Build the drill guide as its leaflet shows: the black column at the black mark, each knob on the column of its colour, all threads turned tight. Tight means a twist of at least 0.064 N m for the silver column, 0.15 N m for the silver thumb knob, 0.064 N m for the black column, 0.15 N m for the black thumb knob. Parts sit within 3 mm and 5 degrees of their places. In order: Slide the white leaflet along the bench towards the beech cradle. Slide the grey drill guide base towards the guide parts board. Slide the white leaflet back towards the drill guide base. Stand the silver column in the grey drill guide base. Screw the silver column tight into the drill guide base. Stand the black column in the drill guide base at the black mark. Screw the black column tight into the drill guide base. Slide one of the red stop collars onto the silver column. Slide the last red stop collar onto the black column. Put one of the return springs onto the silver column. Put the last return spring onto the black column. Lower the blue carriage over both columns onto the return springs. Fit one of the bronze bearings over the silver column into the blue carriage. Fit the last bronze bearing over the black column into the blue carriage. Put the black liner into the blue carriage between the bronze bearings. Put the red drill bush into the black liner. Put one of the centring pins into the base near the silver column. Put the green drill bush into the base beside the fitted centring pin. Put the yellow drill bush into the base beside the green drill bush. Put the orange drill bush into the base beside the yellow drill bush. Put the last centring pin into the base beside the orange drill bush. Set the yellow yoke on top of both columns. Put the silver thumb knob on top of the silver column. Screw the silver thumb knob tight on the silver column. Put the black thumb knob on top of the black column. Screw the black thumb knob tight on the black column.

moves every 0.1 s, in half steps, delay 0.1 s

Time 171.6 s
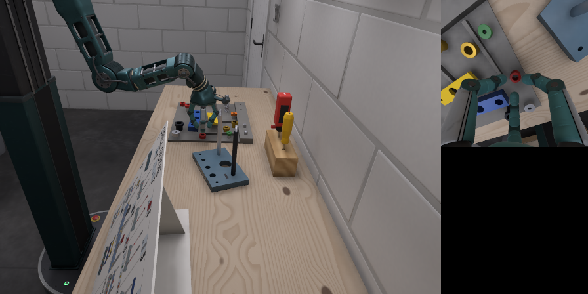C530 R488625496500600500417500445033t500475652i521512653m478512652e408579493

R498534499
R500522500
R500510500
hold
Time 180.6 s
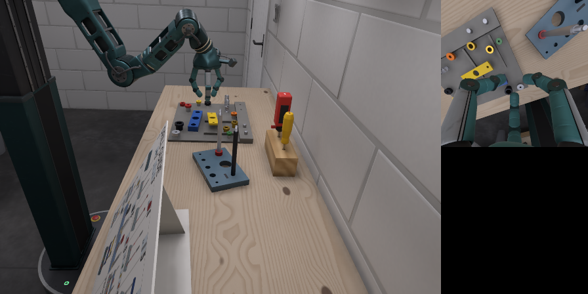C530 R489593499502600499427500431036t500474652i522513652m477513652e421574493

R453536614502442501500
R453538614500444500500
R455540613500444500500
R455542613502442501500
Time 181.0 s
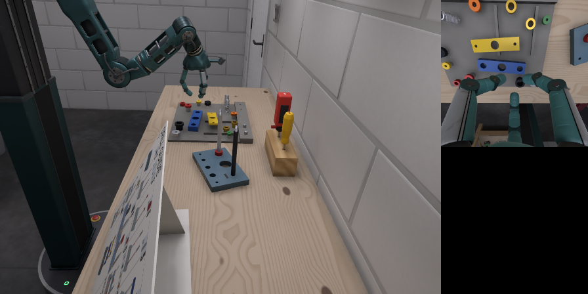C530 R478600524502600499463500407036t500474652i522513652m477513652e414576501

R457544613502442501500
R457546613500444502500
R458548611500444502500
R460548610502444501500
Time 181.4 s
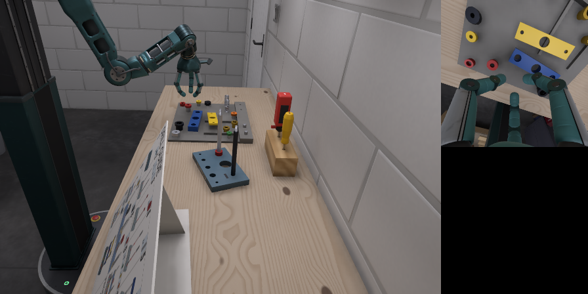C530 R470609545501600499500499400036t500474652i522513652m477513652e413576506

R465546603502448501500
R468542590502454501500
R477532567502466501500
R485520543502480501500
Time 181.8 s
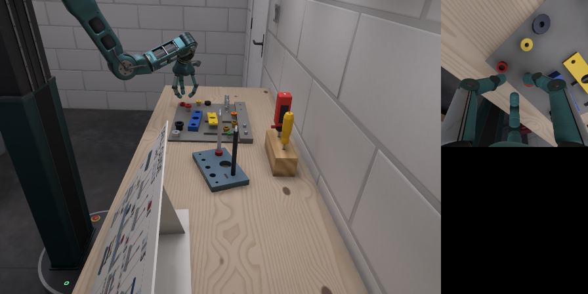C530 R461620569500600499542499409036t500474652i522513652m477513652e415573517

R494508520502490500500
hold
R500500500500500500500
hold
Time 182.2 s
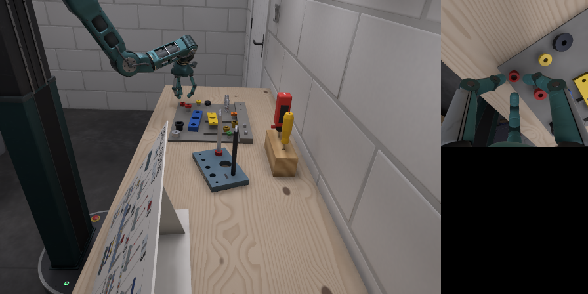C530 R460622573500600500548500412036t500474652i522513652m477513652e416573519

hold
hold
hold
R500512498
R497524497
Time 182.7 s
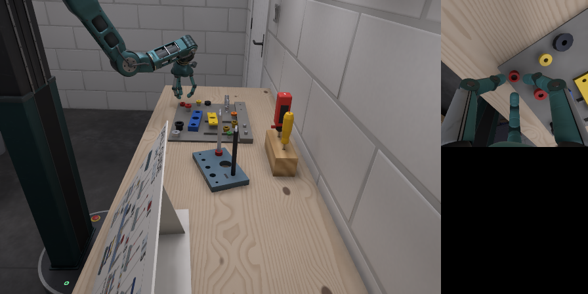C530 R460622573500600500548500412036t500474652i522513652m477513652e416573519

R497536497
R500540498
R500534500
R500522500
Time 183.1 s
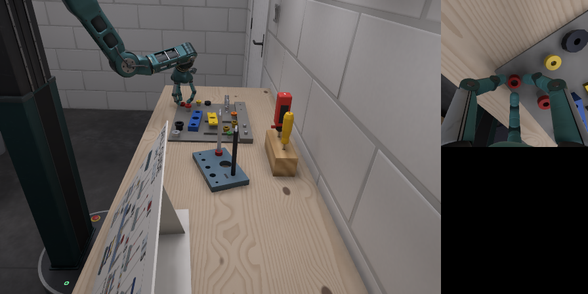C530 R459630573500600500548500412036t500474652i522513652m477513652e415573518

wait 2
R500500500
hold
Rt500502500i498499500m502499500
Rt500504500i496498500m503498500
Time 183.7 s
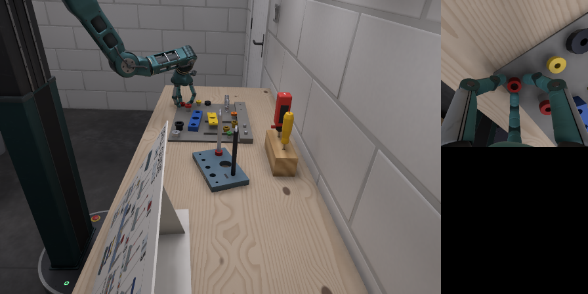C530 R459632573500600500548500412036t500474652i522513652m477513652e415573518

hold
Rt500504500i496498500m503498500
Rt500504500i496498500m503498500
Rt500504500i496498500m503498500
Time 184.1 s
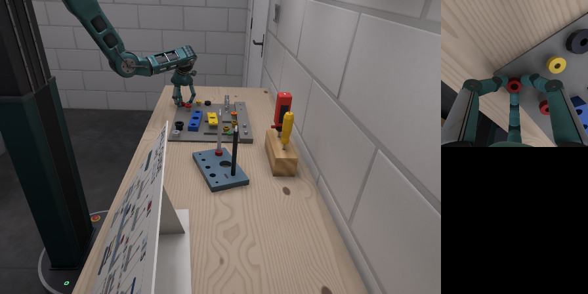C530 R459632573500600500548500412027t500478652i518511652m481511652e415573518

Rt500504500i496498500m504498500
Rt500499500i500500501m504498500
Rt500502499i497498498m503498498
Rt500506497i492496496m507496496
R500498500t500509496i489493493m510494494
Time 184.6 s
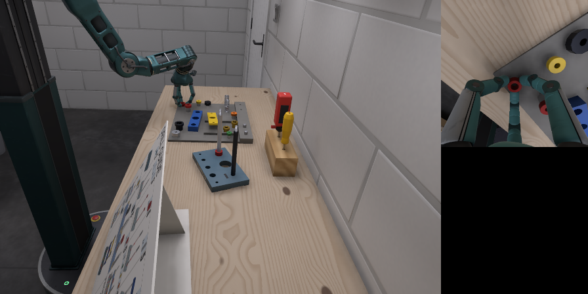C530 R459632573500600500548500412022t500480652i516509653m483510652e415573518

R500484498i490494494
R501466496500502500500i490494495
R508444480500510500500
R515428459500520500500
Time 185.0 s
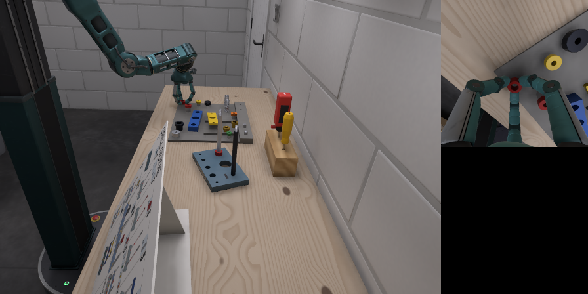C530 R460627572500600500546500411020t500482651i515509651m484509652e414574517

R525432430498534500500
R535444405498546499500
R538452392498552499500
R540456390498554499500
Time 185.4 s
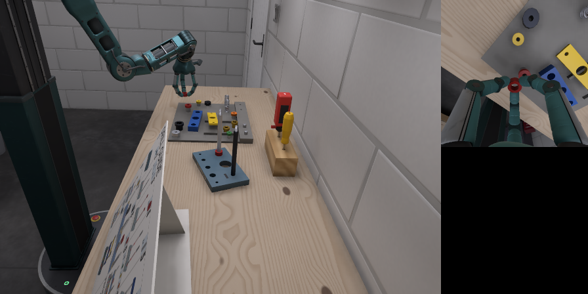C530 R466613556501600500520499402020t500482651i516509652m484509651e413576509

R542456389496554499500
R542456391496554499500
R540456392496554499500
R540456392497554497500
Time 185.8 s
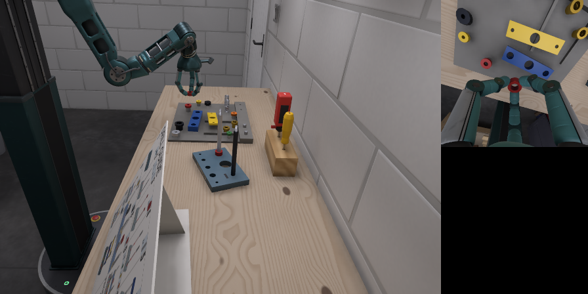C530 R473604535501600498485498401020t500482651i516509652m484509651e413577503

R542456389495554497500
R544456389496554499500
R544458389498554499500
R544460389497554497500
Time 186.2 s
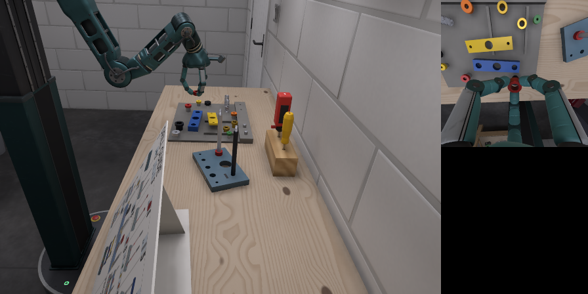C530 R483593508501600496443497418020t500482651i516509652m484509651e420574495

R544464389498552499500
R545468388498550499500
R547472388498550499500
R547474388500548498500
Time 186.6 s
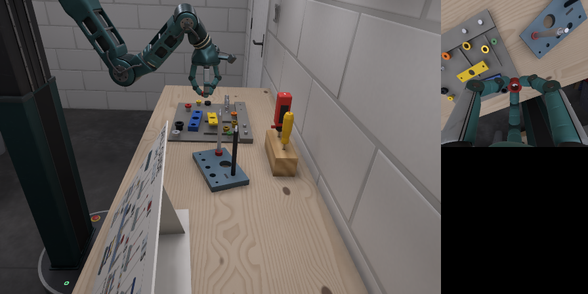C530 R493586483500600495416498447020t500482651i516509652m484509651e429569486

R549478388501548498500
R551484387501546498500
R551488387501544498500
R552490389501542498500
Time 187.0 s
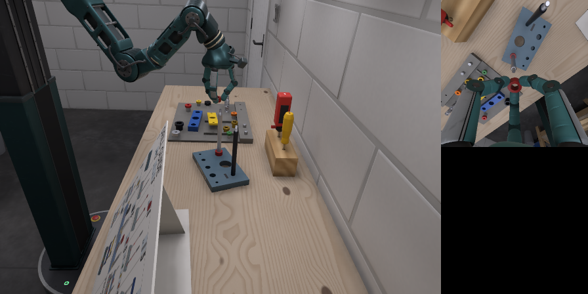C530 R502582462499600497403499475020t500482651i516509652m484509651e435563477

R548494398501538498500
R542498410503534497500
R533500432501524498500
R523502458500516498500
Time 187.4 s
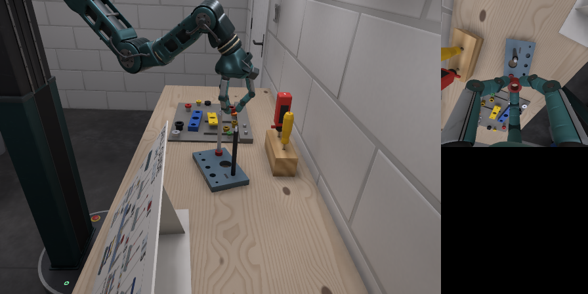C530 R513581438499600500400499507020t500482651i516509652m484509651e443551465

R512502481
hold
hold
hold
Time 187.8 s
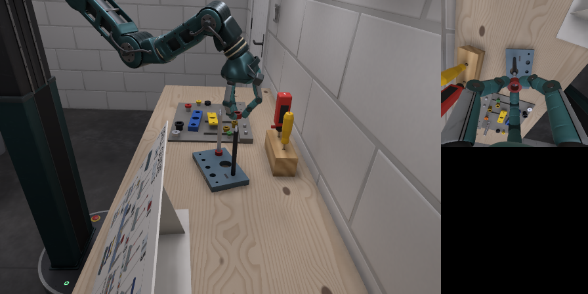C530 R515581434500600500401500512020t500482651i516509652m484509651e444549464

hold
hold
hold
R500512502
R500524502i491493495
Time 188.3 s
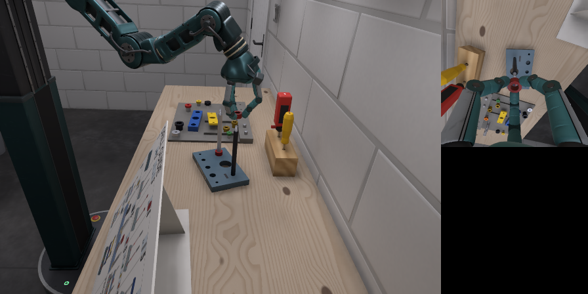C530 R515581434500600500401500511020t500482651i516509652m484509651e444549464

R500530500i491493495
R500532500i491493495
R500534500i491493495
R500534500i491493495
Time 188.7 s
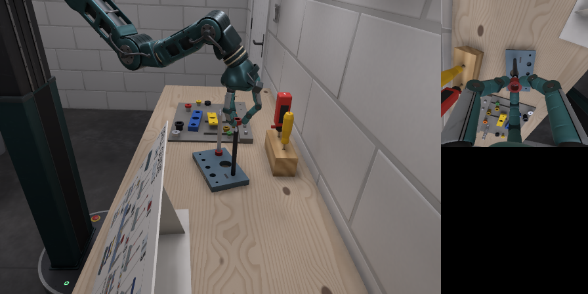C530 R515587434500600500401500511020t500482651i516509652m484509651e443551465

R500538500i491493495
R498546500i491493495
R500552500i491493495
R500556500i491493495
